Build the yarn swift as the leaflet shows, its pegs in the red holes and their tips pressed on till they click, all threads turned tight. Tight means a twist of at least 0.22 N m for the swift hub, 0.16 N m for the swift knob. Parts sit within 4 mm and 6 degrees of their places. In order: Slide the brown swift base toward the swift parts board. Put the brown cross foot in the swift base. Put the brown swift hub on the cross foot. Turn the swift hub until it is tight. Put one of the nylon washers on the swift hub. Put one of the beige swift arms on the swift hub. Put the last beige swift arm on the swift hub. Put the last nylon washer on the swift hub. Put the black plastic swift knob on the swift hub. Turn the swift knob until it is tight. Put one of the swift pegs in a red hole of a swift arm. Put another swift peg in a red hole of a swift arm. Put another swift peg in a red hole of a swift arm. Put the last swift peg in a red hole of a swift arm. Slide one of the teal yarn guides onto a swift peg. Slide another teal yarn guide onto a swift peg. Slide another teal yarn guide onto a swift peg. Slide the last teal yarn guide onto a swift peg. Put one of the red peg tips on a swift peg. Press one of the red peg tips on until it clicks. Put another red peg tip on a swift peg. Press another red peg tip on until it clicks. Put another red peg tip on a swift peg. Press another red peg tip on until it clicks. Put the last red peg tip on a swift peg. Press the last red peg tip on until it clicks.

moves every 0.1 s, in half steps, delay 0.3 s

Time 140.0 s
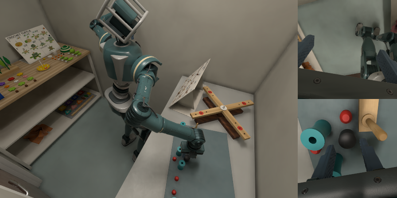C546 R554706334500600500600500493043e489613340 L455632570500600500561500421110e388611573

Re502506500
hold
R500498500500500500481
hold
hold
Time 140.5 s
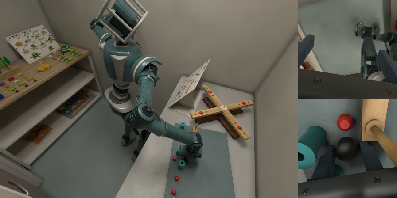C546 R554714335500600500600500493043e492617340 L455632570500600500561500421110e388611573

hold
hold
hold
R500472500
R500438500
R503408504500498500500e473462507
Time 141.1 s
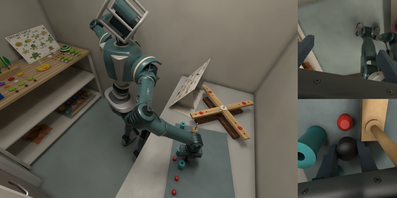C546 R554714335500600500600500493033e492617340 L455632570500600500561500421110e388611573

R508388509500494500500e469464508
R517380517500490500500
R529384527500486500500
R542394541500478500500
R554406553500472500500e536482499
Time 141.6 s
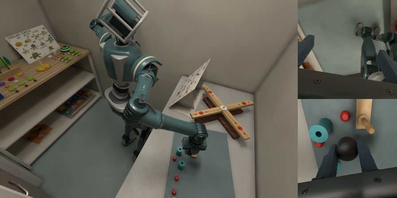C546 R555692336500600500600500496033e486609341 L455632570500600500561500421110e388611573

R566424561500466502500e556494496
R573440568500462502500e575496497
R579458575500460500500e585504499
R581470579502460500500
R583482578502458500500
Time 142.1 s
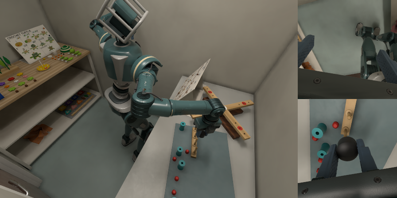C546 R569666349500600500598500520033e493602341 L455632570500600500561500421110e388611573

R583494578500458498500
R583504578500458498500
R583510578500458498500
R581516579500458498500
R581522579500460498500
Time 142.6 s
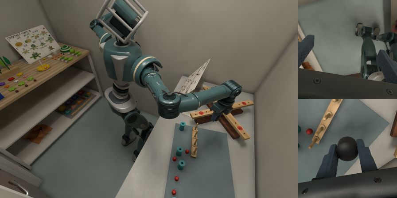C546 R594661373499600500580500559033e524606345 L455632570500600500561500421110e388611573

R581528577500460500500
R581532575500460498500
R579538575500460498500
R578542573500462498500e573544578
R576550572500464498500e564534582
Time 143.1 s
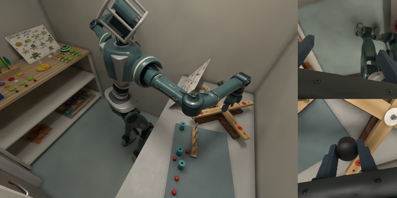C546 R616668394499600500552500585033e550619359 L455632570500600500561500421110e388611573

R569552565500466498500
R549550546500474498500
R531542527500486498500
R514524510502494498500
R504508501
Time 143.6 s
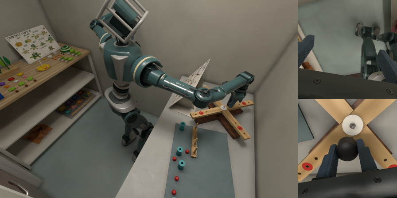C546 R633680411499600500524500597033e565628377 L455632570500600500561500421110e388611573

hold
hold
R482502503
R465504506
R462508505
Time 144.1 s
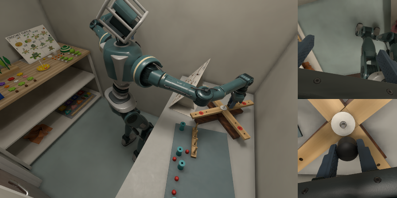C546 R636685413500600500520500598033e568630382 L455632570500600500561500421110e388611573

R470512505
R484510503
hold
hold
hold
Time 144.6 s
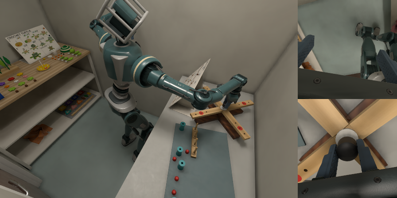C546 R628687414500600500520500598033e564630375 L455632570500600500561500421110e388611573

R500502500
R500504500
R500506500
R500508500
R500508500
R500508500
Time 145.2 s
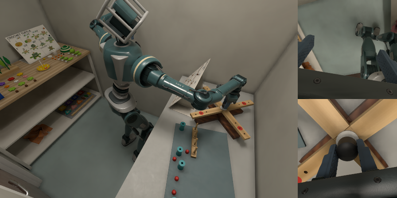C546 R628688414500600501520500598033e564630375 L455632570500600500561500421110e388611573

R500508500
R500508500
R500506500
R500508500
hold
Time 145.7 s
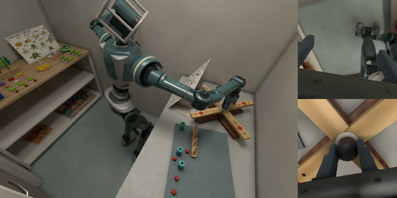C546 R628690414500600500520500598033e564631376 L455632570500600500561500421110e388611573

R500502500500500500500
hold
hold
hold
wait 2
R500502500500508500500
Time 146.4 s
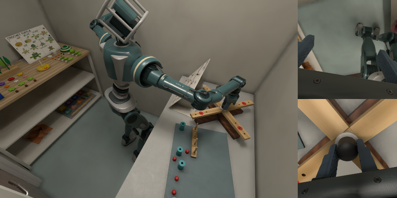C546 R628690414500600500520500598033e564631376 L455632570500600500561500421110e388611573

R500502500500548500500
R500502500500592502500
R500502500500614502500
R500502500500616502500
R500502500500616502500
R500502500498616502500
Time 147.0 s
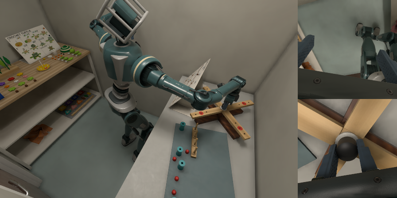C546 R628690414499600500561500579033e564631376 L455632570500600500561500421110e388611573

R500502500498618502500
R500502500500618502500
R500502500501616504500
R500502500501618504500
R500502500501618504500
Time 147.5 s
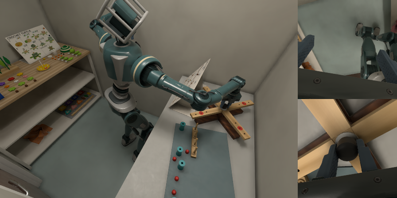C546 R628690414501600500598500482033e564631375 L455632570500600500561500421110e388611573

R500502500501612504500
R500502500501584504500
R500502500502556502500
R502500500502542502500
R502500500502540502500
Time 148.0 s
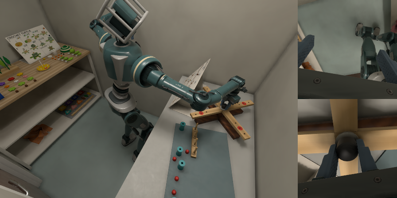C546 R628690414500600500534500406033e564632375 L455632570500600500561500421110e388611573

R502502500502538502500
R502502500502544502500
R502502500502572502500
R502502500500600502500
R502502500500614502500
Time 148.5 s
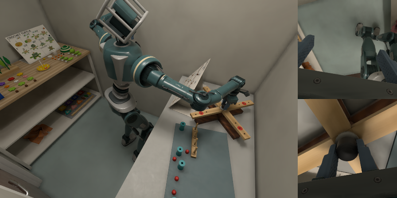C546 R628690414500600500494500400033e564633376 L455632570500600500561500421110e388611573

R502502500500616500500e500494498
R502502500500616500500
R502502498500618502500
R502502498500616502500
R500502498500616502500
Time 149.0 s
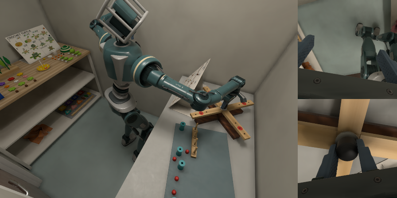C546 R628690415500600500415500447033e564633376 L455632570500600500561500421110e388611573

R500502498500618502500
R500502498501610504500
R500502498501568504500
R500502498500526502500
hold
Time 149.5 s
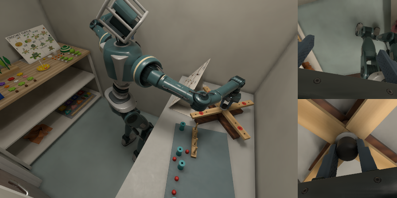C546 R628690415501600500419500559033e564633376 L455632570500600500561500421110e388611573

hold
R500500500500500500500
hold
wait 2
R500500500500500500510
R500500500500500500507
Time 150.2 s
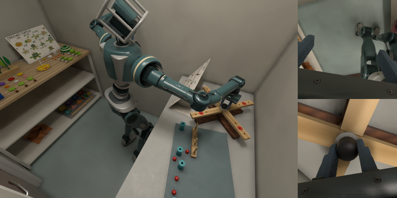C546 R628690415501600500427501568033e563633376 L455632570500600500561500421110e388611573

hold
hold
R500500500500496500500
R500500500500462502500
R498500500500420502500
R498500500502394500500
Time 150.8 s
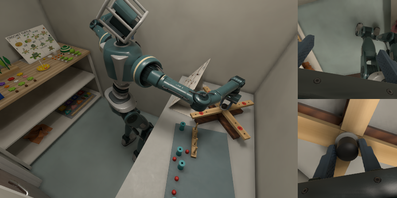C546 R628690414501600500427501568040e563633376 L455632570500600500561500421110e388611573

R500500500502384500500
R500502498500382500500
R500500500500382498500
R500500500500380498500
R500500498502380498500
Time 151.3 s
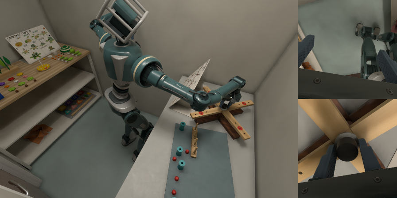C546 R628690414499600501400499502040e564633376 L455632570500600500561500421110e388611573

R500502498502380498500
R500500498500380498500
R500500500500380500500
R500500500500380500500
R500500500502380498500
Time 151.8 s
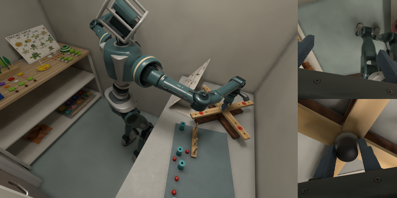C546 R628690414500600501454501411040e563633376 L455632570500600500561500421110e388611573

R500500500502382498500
R500500500502382498500
R502500500502380500500
R502500500500380500500
R500500502500380498500
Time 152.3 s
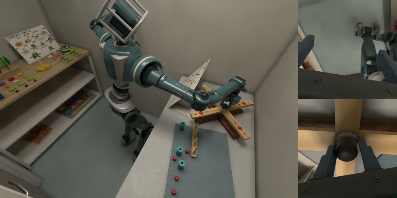C546 R628690414500600500560501420040e564632376 L455632570500600500561500421110e388611573

R500500500502380498500
R500500500502380498500
R500500500500382498500
R500500502500382500500
R500500500500380500500e502492502
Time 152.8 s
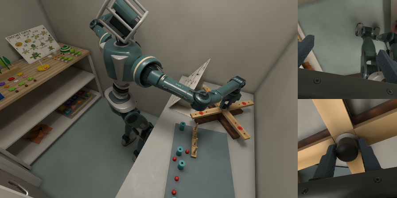C546 R628690414500600501595500530040e564632376 L455632570500600500561500421110e388611573

R500500500502380500500
R500498500502380498500
R500500500500380498489
R500502500500412500500
R500502500500460500500
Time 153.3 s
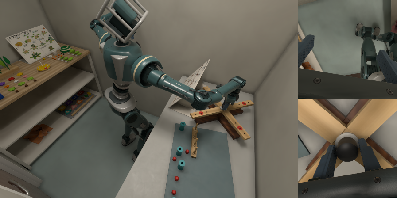C546 R628690414499600501526500597040e564631376 L455632570500600500561500421110e388611573

hold
hold
R500502500500532500495
R500502500500580502500
R500502500500608502500
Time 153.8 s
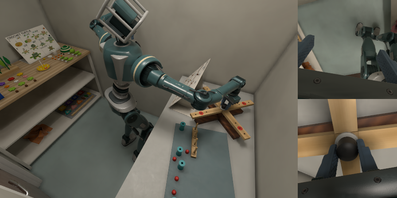C546 R628690414500600500464500593033e564631376 L455632570500600500561500421110e388611573

R500502498498618502500
R500502498498620502500
R500502500500620502500
R500502500500598502500
R500502500498566502500
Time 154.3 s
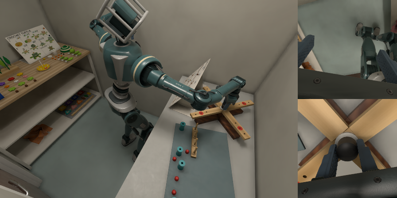C546 R628690414500600500534500594033e564631376 L455632570500600500561500421110e388611573

R500502500498546502500
R500502500500540502500
R500502500500540502500
R500502500500540502500
R500502500498560502500
